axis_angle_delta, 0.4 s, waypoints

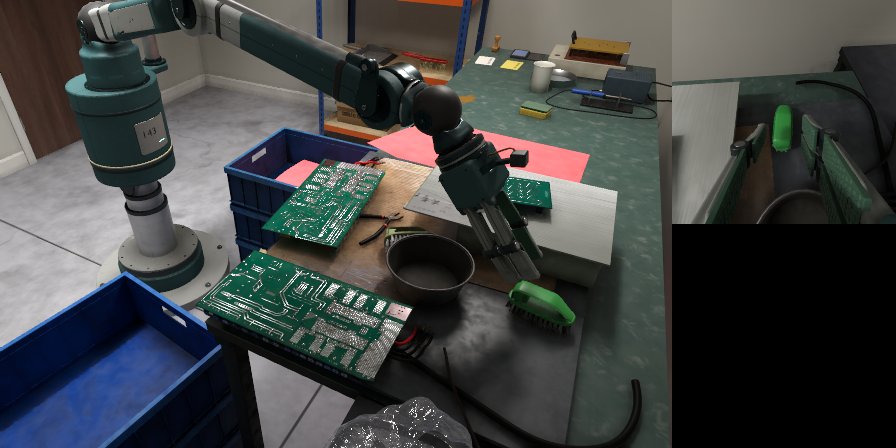R 1411 -314 873, 65 -7 -76, -11 -99 0, 60. Camera 1424 -1038 1412, -39 71 -58, 88 47 0

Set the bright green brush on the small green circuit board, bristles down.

position: 0.7 0.3 -4.8; rotation: -0.55 -0.68 -0.49 0.2
